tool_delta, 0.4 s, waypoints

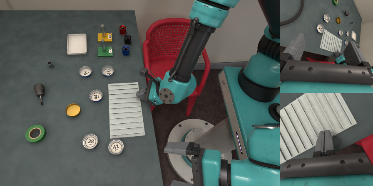R 55 605 335, -67 73 16, 23 0 97, 0. L 117 430 42, -83 51 21, -18 -60 78, 94. Camera 631, 7 87 49, 100 -8 0

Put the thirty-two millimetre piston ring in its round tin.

R518500481
